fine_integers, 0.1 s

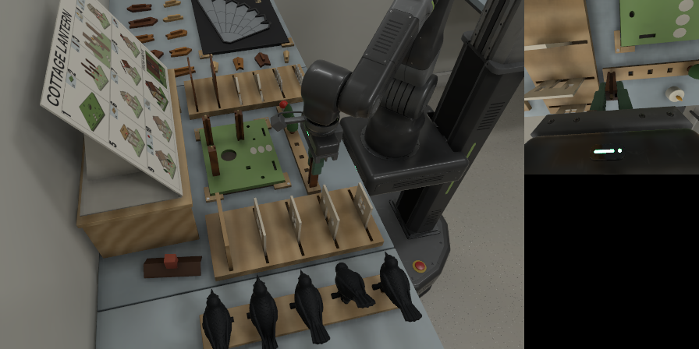R 349 175 82, 0 0 -100, 2 -100 0, 17. Base. Camera 569 724 763, -11 -62 -77, -98 20 -2
34918,17505,8218,31380,314,65,1737,0,0,0

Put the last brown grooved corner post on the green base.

34911,17482,8501,31384,315,70,0,12,-15,2
